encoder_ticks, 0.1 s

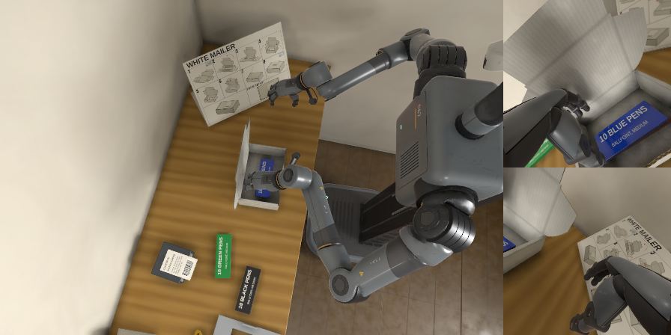R joints -11 53 -25 121 14 -55 46, 470 -293 131, 0 0 -100, 100 -1 0, 70, tips 17 4 124, 28 90 125, 6 90 125, -16 90 121. L joints 29 39 -69 108 4 -71 81, 507 54 113, 0 0 -100, -100 -1 0, 78, tips 17 0 124, 28 -94 125, 6 -94 125, -17 -94 121. Torso joints 802. Base. Camera 486 406 1309, 6 -33 -94, -99 -15 -1
1926,2652,1766,3427,2210,1420,2575,70,17,4,124,28,90,125,6,90,125,-16,90,121,2382,2491,1265,3274,2091,1235,2964,78,17,0,124,28,-94,125,6,-94,125,-17,-94,121,802,0,0,2048

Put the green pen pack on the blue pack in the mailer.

1926,2652,1766,3425,2211,1423,2575,70,17,3,124,28,90,125,6,90,125,-17,90,121,2341,2593,1302,3309,2116,1295,2952,79,17,1,124,27,-94,125,6,-94,125,-16,-95,121,803,0,0,2048
